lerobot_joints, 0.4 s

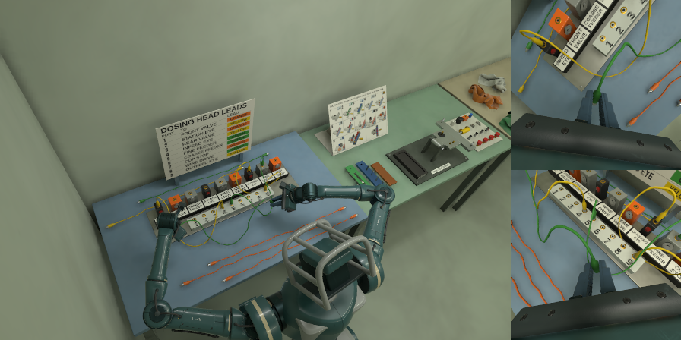R joints 103 54 -96 118 -99 52 8, 496 -111 132, 49 45 -75, 82 -52 23, 13. L joints 109 63 -93 93 -84 85 -34, 524 339 168, 30 -12 -95, -87 -45 -22, 13. Torso joints 307. Base. Camera -211 456 1451, 53 -34 -77, -47 -88 7
{"right_j1.pos": 102.9, "right_j2.pos": 53.5, "right_j3.pos": -96.4, "right_j4.pos": 118.1, "right_j5.pos": -99.4, "right_j6.pos": 51.7, "right_j7.pos": 7.9, "right_grip.pos": 12, "left_j1.pos": 109.1, "left_j2.pos": 62.7, "left_j3.pos": -93.4, "left_j4.pos": 92.6, "left_j5.pos": -83.6, "left_j6.pos": 84.7, "left_j7.pos": -33.5, "left_grip.pos": 12, "t1.pos": 307.3, "forward.pos": 0.0, "left.pos": 0.0, "turn_left.pos": 0.0}

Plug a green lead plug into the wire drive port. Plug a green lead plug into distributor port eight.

{"right_j1.pos": 89.6, "right_j2.pos": 57.6, "right_j3.pos": -92.3, "right_j4.pos": 123.5, "right_j5.pos": -133.4, "right_j6.pos": 40.8, "right_j7.pos": 46.3, "right_grip.pos": 10, "left_j1.pos": 104.3, "left_j2.pos": 57.8, "left_j3.pos": -89.9, "left_j4.pos": 96.2, "left_j5.pos": -85.8, "left_j6.pos": 68.7, "left_j7.pos": -14.4, "left_grip.pos": 9, "t1.pos": 307.3, "forward.pos": 0.0, "left.pos": 0.0, "turn_left.pos": 0.0}
